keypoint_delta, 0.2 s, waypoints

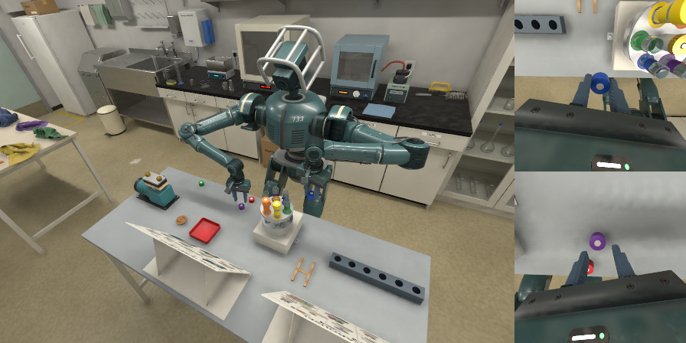R -155 891 895, -1 100 0, -97 -1 23, 41. L 154 689 699, 1 100 0, -74 1 67, 30. Base. Camera 943, -5 63 78, 100 8 0

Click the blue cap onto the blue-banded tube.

R500504500500501500500501500 L456478515522500484475501520 B500500500
